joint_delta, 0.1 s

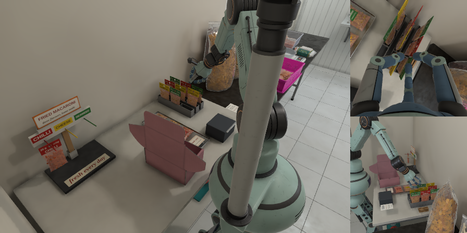R joints 45 37 103 71 29 -21, 497 -358 193, 58 1 -81, 6 -100 4, 22, tips 0 -19 146, 17 10 146, -17 9 147. Torso joints 319. Base. Camera -147 589 837, 49 -61 -62, -77 -64 1

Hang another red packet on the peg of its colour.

R511512481487494526499t500500500i500500500m500500500 B500500500
